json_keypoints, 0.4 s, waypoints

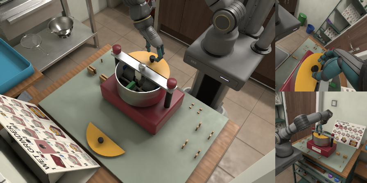R 397 -122 259, -6 -10 -99, 19 98 -11, 35, tips 13 16 105, 20 63 106, 6 63 105. Base. Camera 883 211 828, -45 -38 -81, -64 76 0
{"arm": {"points": [403.6, -109.9, 378.5, 391.3, -148.4, 262.3, 401.9, -94.9, 256.4], "thumb": [13.1, 15.6, 104.5], "index": [20.0, 63.1, 105.6], "middle": [5.7, 63.0, 105.1]}, "base": [0.0, 0.0, 0.000]}

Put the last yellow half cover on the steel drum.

{"arm": {"points": [404.0, -109.0, 398.7, 391.6, -147.4, 282.4, 402.2, -94.0, 276.6], "thumb": [13.1, 15.7, 104.5], "index": [20.0, 63.2, 105.6], "middle": [5.7, 63.1, 105.1]}}
